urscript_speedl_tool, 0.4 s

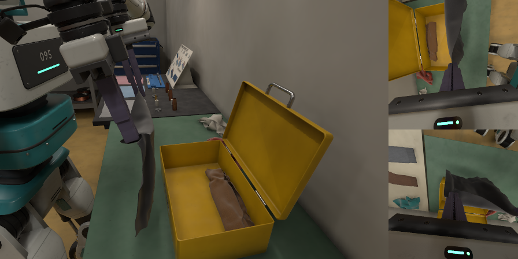R -109 194 352, 25 97 6, -23 0 97, 2. L -138 190 562, 25 96 -8, -92 21 -32, 2. Base. Camera 511, 1 46 89, 100 -3 0

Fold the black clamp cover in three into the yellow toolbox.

speedl(in_tool([-0.070, 0.009, -0.053, 0.00, -0.04, 0.01]), a=5) # right
rq_move(254) # right
speedl(in_tool([0.008, -0.068, -0.064, 0.09, 0.02, -0.49]), a=5) # left
rq_move(255) # left
set_base([0.000, 0.000, 0.000])
